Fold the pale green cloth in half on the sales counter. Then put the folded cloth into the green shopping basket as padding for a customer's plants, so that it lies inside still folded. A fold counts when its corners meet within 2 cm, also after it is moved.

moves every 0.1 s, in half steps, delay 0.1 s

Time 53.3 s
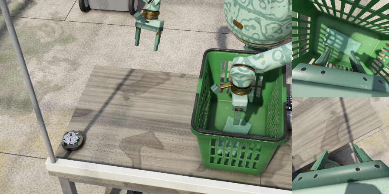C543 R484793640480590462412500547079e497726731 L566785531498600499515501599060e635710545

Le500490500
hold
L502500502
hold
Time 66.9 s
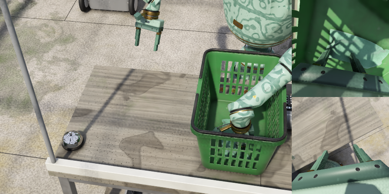C543 R484792640480590462412500547079e497726731 L569816516508600506497494600061e617728550

L510502499
hold
hold
hold
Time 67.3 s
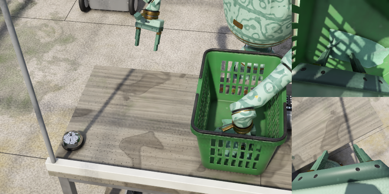C543 R484793640480590462412500547079e497726731 L570816516508600506497494600061e619728549

L502484502500498500500
L500464500500492500500
L495458492498468498500
L491464485496442498497
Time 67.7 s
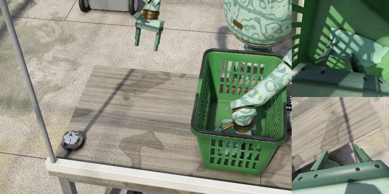C543 R484793640480590462412500547079e497726731 L571813516507600506495495600061e620726548

L489478483494426500500
L487488481492420501500
L489494483492418501500e486490503
L489498485492418501496
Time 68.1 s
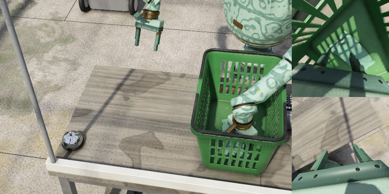C543 R484792640480590462412499547079e497726731 L568808512504600505442499581058e618723548

L489502487492418503500
L489506491492418503500
L491508491492418503500
L491508491494424504500
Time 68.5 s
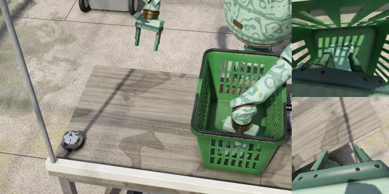C543 R484793640480590462412499547079e497726731 L566809509501600501406501534054e616722549

L494504494496452502500
L498500500498482500497
hold
hold
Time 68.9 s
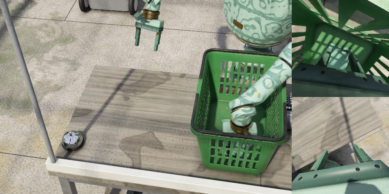C543 R484793640480590462412499547079e497726731 L564810508500600499400500506054e616723549

hold
hold
L500506498498498500505
L498516496496492502500
L495526492496488502500
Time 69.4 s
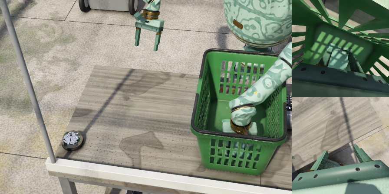C543 R484792640480590462412499547079e497726731 L564810508499600498400500505056e615724549

L495528486496486502500
L497524486496488500500
L497514492
L500506498
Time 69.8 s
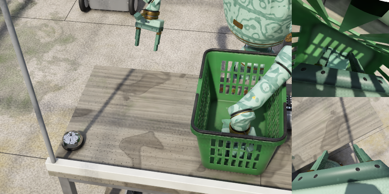C543 R484793640480590462412499547079e497726731 L563815506499600496400499496056e612728551

L500502500
L500504502
L500504502
L502504500500500500504
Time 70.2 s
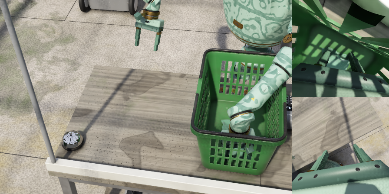C543 R484792640480590462412499547079e497726731 L563817506499600495400499496056e611729552

L504504500
L506504502500500500504
L508504501
L508504501500500500504
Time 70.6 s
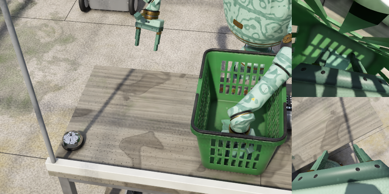C543 R484793640480590462412500547079e497726731 L564817506499600495400498496064e612729551

L508504499
L508504499500500500505
L508504499
hold
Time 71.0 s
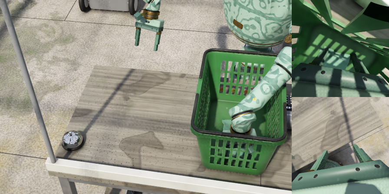C543 R484793640480590462412500547079e497726731 L565817506499600495400498496072e613728551

hold
L504504500
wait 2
L504484500
L504464500500502500500
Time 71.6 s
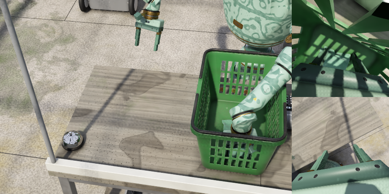C543 R484793640480590462412500547079e497726731 L565817506499600495400499496072e614727550

L506446500500504500500
L510440503500510500500
L516436503502516500500
L520438503504518498500
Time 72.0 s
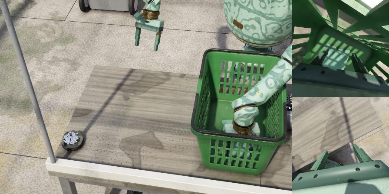C543 R484792640480590462412500547079e497726731 L567806506499600495400499501072e621719547

L516460501502512498500
hold
L500498502
hold
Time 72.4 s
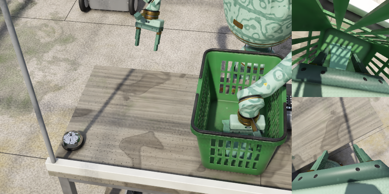C543 R484792640480590462412499547079e497726731 L569799506499600496400500508072e624716546

L500492504
L499460512500504500500
L496424524500510500500e526454494
L494404534502512500500e528442496
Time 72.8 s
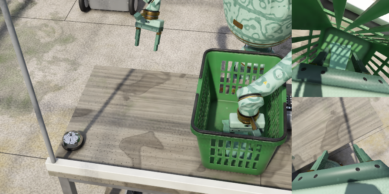C543 R484793640480590462412499547079e497726731 L569796507499600496400500509072e626714546

L494400538502514500500
L496400538502514498500
L497400542504516498500
L497400548504518498500
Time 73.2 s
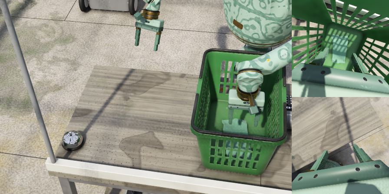C543 R484792640480590462412500547079e497726731 L568776515499600497402500518072e632703545

L497400552504520498500
L498404558504520498500
L496410562504522500500
L494422567504522500500
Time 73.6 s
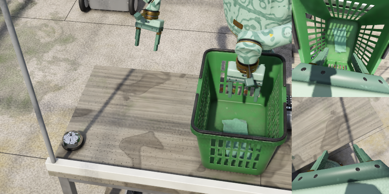C543 R484793640480590462412500547079e497726731 L567753527500600499406500533072e637693547

L496434566504520498500
L499460546502514498500
L499484518
hold
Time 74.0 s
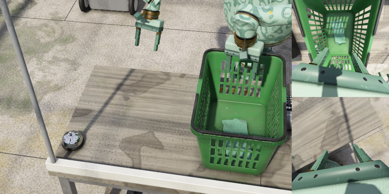C543 R484792640480590462412500547079e497726731 L566742537500600500410500544072e638689548

hold
hold
hold
hold
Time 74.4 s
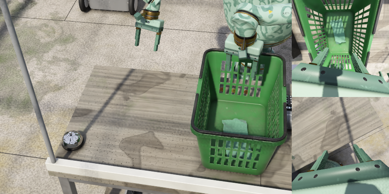C543 R484792640480590462412499547079e497726731 L566742538500600500411500545072e638688548

hold
hold
hold
hold
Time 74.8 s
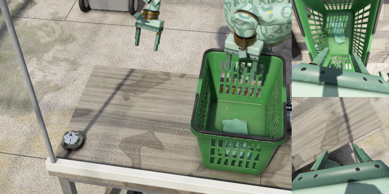C543 R484792640480590462412499547079e497726731 L566742538500600500410500545072e638688548

hold
hold
hold
hold
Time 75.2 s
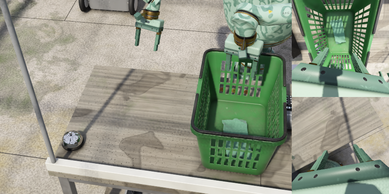C543 R484792640480590462412499547079e497726731 L566742538500600500410500545072e638688548

done
